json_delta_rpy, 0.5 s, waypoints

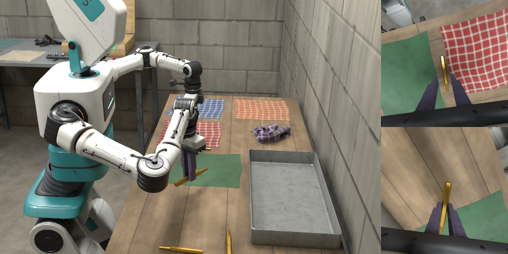R 417 -71 77, 6 7 -100, -73 69 0, 17. L 426 283 92, 0 0 -100, 20 98 0, 34. Base. Camera 432 -1441 876, -1 91 -41, 100 1 0

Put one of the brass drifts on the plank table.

{"right": {"position": {"x": 66.6, "y": 153.6, "z": -4.8}, "rotation": {"roll": 0.3, "pitch": -0.6, "yaw": 34.1}, "grip": 0.00}, "left": {"position": {"x": -0.1, "y": 0.0, "z": 0.0}, "rotation": {"roll": -0.1, "pitch": 0.0, "yaw": 0.0}}, "base": {"forward": -0.1, "left": 0.0, "turn_left": 0.0}}
